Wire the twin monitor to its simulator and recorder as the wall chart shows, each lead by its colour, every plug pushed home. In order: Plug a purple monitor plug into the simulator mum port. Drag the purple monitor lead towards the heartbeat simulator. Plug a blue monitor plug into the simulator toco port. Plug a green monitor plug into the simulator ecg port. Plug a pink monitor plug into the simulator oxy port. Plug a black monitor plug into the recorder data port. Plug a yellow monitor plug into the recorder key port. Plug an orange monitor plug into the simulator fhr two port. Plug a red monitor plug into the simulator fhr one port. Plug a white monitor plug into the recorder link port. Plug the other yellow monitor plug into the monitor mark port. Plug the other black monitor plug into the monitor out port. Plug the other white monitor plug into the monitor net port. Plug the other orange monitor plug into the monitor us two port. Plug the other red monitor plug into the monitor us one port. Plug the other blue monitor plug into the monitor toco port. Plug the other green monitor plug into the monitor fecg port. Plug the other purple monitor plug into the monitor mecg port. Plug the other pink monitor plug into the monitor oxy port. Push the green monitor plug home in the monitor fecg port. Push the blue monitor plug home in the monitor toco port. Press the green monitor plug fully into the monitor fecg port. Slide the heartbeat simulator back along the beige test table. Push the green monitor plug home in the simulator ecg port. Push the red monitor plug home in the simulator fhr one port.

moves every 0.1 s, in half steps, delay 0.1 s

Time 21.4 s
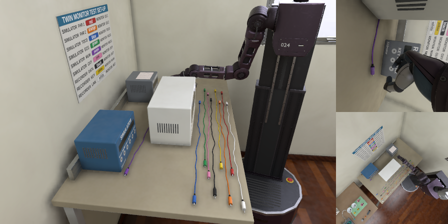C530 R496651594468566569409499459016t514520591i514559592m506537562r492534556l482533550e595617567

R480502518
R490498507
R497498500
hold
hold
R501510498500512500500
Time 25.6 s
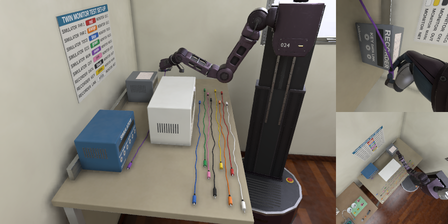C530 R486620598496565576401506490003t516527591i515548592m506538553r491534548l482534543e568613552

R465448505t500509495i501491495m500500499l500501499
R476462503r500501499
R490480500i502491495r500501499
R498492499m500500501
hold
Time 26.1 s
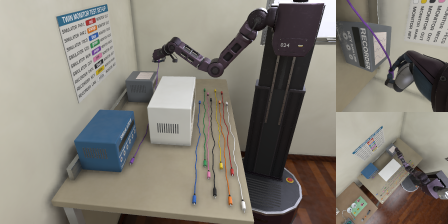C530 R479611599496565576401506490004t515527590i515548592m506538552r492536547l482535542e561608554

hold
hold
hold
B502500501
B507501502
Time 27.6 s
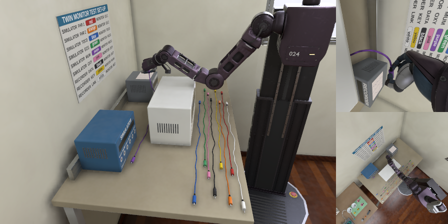C530 R465611543490566575402506481004t515527590i516548592m506538553r492536546l482535542e550608500

B572510521
B573511521
B571510521
B570510521
B568510520
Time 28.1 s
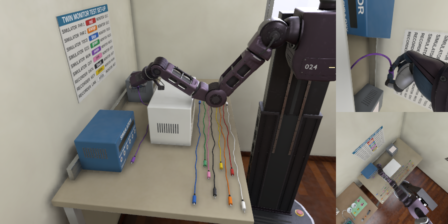C530 R457611491484565574404506474004t515527590i516548592m506538553r492536546l482535542e545608456

B564509519
B560508518
B554507516
B549507514
B541506512
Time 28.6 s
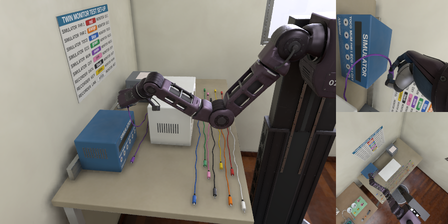C530 R453611447479565573406506468004t515527590i516548592m506538553r492536546l482535542e543608420

B534505510
B525503507
B517502505
B508501503
hold
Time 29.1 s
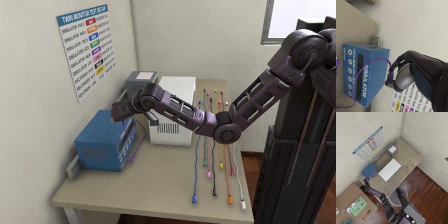C530 R452611427477565572407506465004t515527590i516548592m506538553r492536546l482535542e543608405

hold
hold
hold
hold
R507512500501490498500
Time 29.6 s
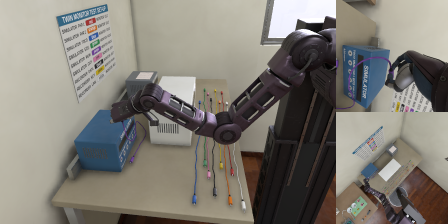C530 R452611428477565572407506465004t515527590i516548592m506538553r492536546l482535542e543608405

R514530505501476498500
R520546507502464497500
R523556509505456496500
R523562509505452496500t502510495i502490493
R525564510503450495500t502512494i502488492
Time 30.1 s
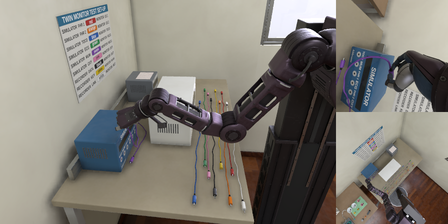C530 R455621429460564565420510441004t515527590i516548592m506538553r492536546l482535542e554613417

R525566510503448495500t502514493i502486491
R524566512503448495500t502516491i503485489
R524566512503448495500t502518490i503483488e528478574
R524566512503448495500t503520488i504482486e517472566
R522568511505450493500t502520488
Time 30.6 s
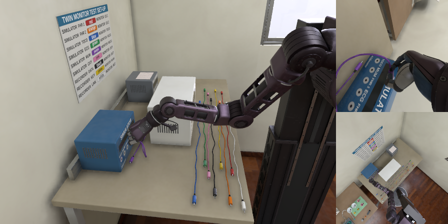C530 R460638432437565544455515412004t516527590i516548592m506538553r492536546l482535542e563609436

R516568512503452495500
R499564512502462497500i504482487
R483556510501476498500
R476540503501488498500
R478526499
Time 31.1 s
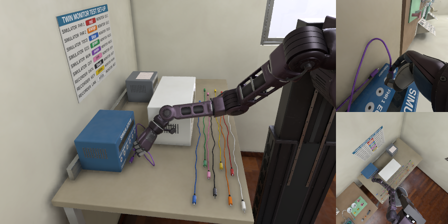C530 R460655434428566524485519403003t516527591i516548592m506538553r492536546l482535542e556603440

R488512499
Rt500516491i503485490
Rt500511494i502490494m500500499
Rt499509495i501491495
R501498498500498500500
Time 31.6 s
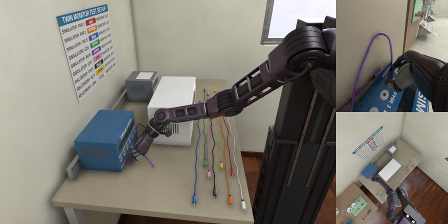C530 R457657434428566523486519403004t516527591i516548592m506538552r492536546l482535542e553603439

R493496503501488498500i502491495
R487494505500480497500
R486496502500484497500
R488498496
R490500493
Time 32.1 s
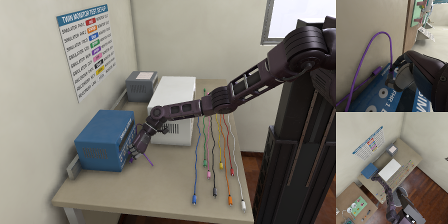C530 R454657435428567515497519402004t515527590i516548592m506538552r492536546l482535542e546599437

R493500493
R494500498
R494496501
R494496501t501512495i502489493m500500501
R494496501t501514494i502488492
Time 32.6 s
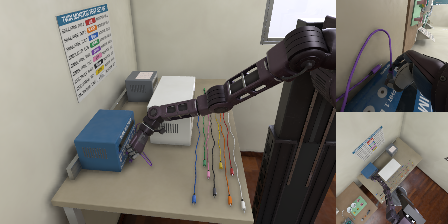C530 R453657435428567515497519402004t515527590i516548592m506538552r492536546l482535542e543597436

Rt501516492i503486491
Rt502518490i504484489
Rt502520489i504483488
Rt502520488i504482487
hold
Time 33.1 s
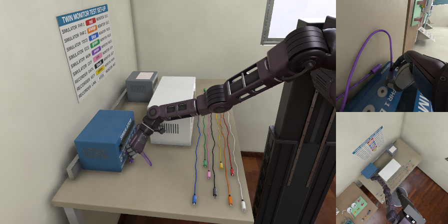C530 R452657435428567515497519402004t515527590i515548591m506538553r492536546l482535542e542597436

R496498499502502501500
R494498498500506503500
R492498497499506502500
R491498499500504500500
R490498500511502498500
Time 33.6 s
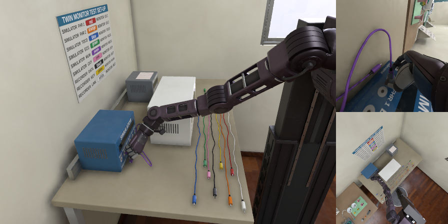C530 R452657435428567517494519402004t516527590i516548591m506538553r492536546l482535542e542597435

R490498500525500496500
R491498499535500495500
R490496500540500496500
R490496500520502499500
R489496502490502503500
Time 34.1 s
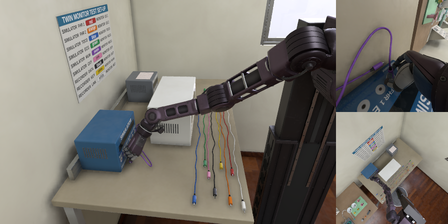C530 R451657435430564533495542409003t517527590i516548591m506538553r492536546l482535542e543596437

R490496503469500505500
R488496504463500508500
R489498502480500503500
R492496501510500500500
R490496500513500499500
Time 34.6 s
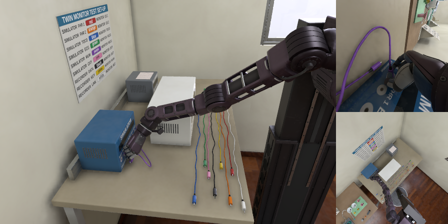C530 R450657435429567521494524403003t517528590i516548592m506538553r492536546l482535542e540595435

R490498503490502503500
R492498501479502505500
R496498499t498519490i504481486
R500498497496500502500
R502498497
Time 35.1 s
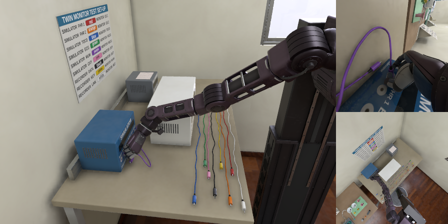C530 R450657435428567518493520402003t517528589i516549592m506538553r492536546l482535542e540596434

R503500495
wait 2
Rt500518490
R501498498t499509496i502490494
Rt500499500i500500501
Rt500497500i500502500
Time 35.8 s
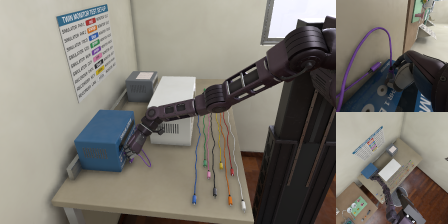C530 R450657435428567518493519402004t516527590i515548592m506538553r492536546l482535542e541596435

R501496498t500495501i500505500
R501486498
R507472497t499499500i499505500m500500501r500499501l500500501
R515458496i499503500m500499505r500499503l501498502
R522452496t499501500r500499506l500499503
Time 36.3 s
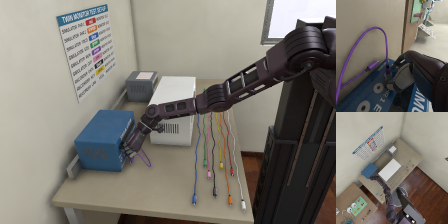C530 R451652435428567518493519402011t516523590i514555592m506538554r492535548l482535543e545597439

R526458494m500500505r500499505l500499505
R523468495t499500500m500500505l500499504
R513482495r500500502l500500503
R505492496r500500502
R502498497m500500501l500500501
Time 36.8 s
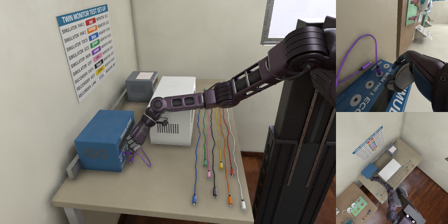C530 R455646435428567518493519402010t515524590i514555592m506537561r492534554l482533549e551597444

Rr500500502
R504496498l501499501
R504482498
R503466500
R504448498
R504434501
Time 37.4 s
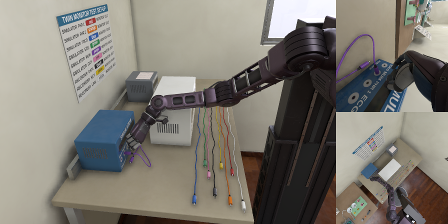C530 R455641435428567518493519402010t515524590i514555592m506537562r492534555l482533550e552596447

R497422505498502496500
R483414510497504490500
R463420518496506482500
R447436523493510478500
R442452523493510478500
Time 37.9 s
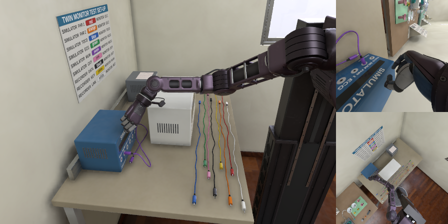C530 R450622438435573519492517402010t515524590i514555592m506537562r492534555l482533550e543583451

R449462520495510479500
R464472516497508483500
R476480510500506490500
R490488503501504496500
R498494499
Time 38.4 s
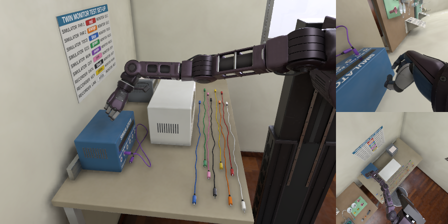C530 R440615443447583519487515402010t515524590i514555592m506537562r492534555l482533550e528569443

hold
hold
hold
R505498493 B500500499
R505498489500498500500 B499499498
R504498483 B499498496
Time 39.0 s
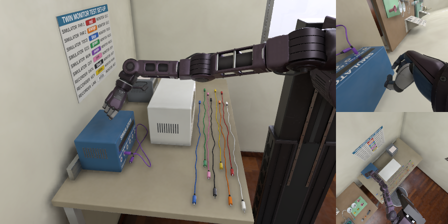C530 R440614443448583520487516402010t515524590i514555592m506537562r492534555l482533550e528570443

R503500478500498500500 B499497494
R505500472500496500500 B499497492
R507498466500496500500 B498496491
R508498461500496500500 B497495489
R507498459500494500500 B497495487
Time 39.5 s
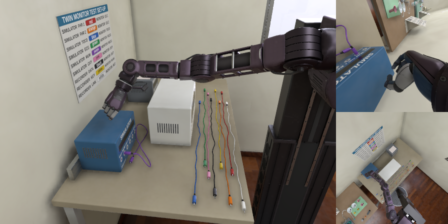C530 R439614442448583520487516402010t515524590i514555592m506537562r492534555l482533550e529572448

R508500454500494500500 B497494486
R511498446500494500500 B496494485
R510498441500492500500 B496493483
R510498438500492500500 B496493482
R511498436498492499500 B496492481
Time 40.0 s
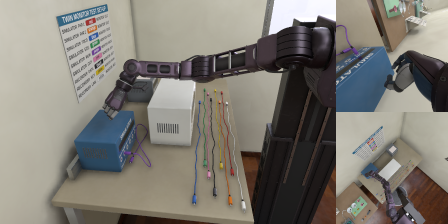C530 R440614443448583520487516402010t515524590i514555592m506537562r492534555l482533550e529576456

R510500431498492499500 B495491480
R511500429500490500500 B495491478
R510498426499490502500 B495491477
R512498425499490502500 B495490477
R512498420500490500500 B495490477
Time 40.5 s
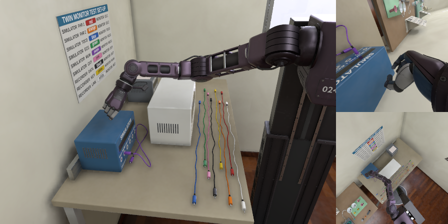C530 R440615443448583520487515402010t515524590i514555592m506537562r492534555l482533550e529579465

R511498419500490500500 B494490476
R510498417500490500500e488500489 B494490475
R512498418498490499500 B494490475
R513500419498488499500 B495490475
R514498414500488500500 B494489475
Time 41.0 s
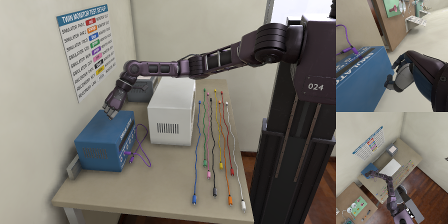C530 R440615443448583520486516402010t515524590i514555592m506537562r492534555l482533550e526579475

R513500416500490500500 B494489475
R512500418500490500500 B494489475
R512498420498490499500 B495490475
R511498419498490499500 B495490476
R511498419500490500500 B494490476
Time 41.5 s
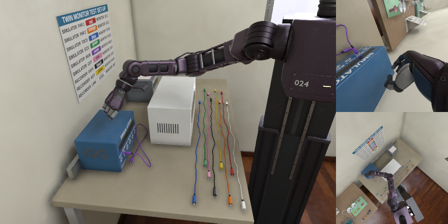C530 R439614443448583520486516402010t515524590i514555592m506537562r492534555l482533550e523580484

R510498424499490502500 B494490477
R512500428500490500500 B495491477
R511498429500490500500 B495491478
R510498431500490500500 B495492479
R509498435498492499500 B496492481
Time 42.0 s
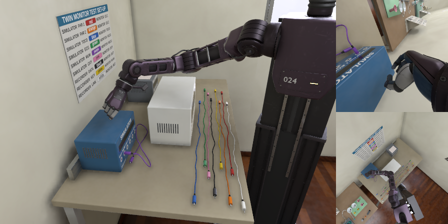C530 R439614443448583521487516402010t515524590i514555592m506537562r492534555l482533550e519578492

R510500441498492499500 B496492482
R508498444500492500500 B496493483
R506500450500494500500e481486489 B496494485
R508498451499494502500 B497494486
R508498457499494502500 B497494487
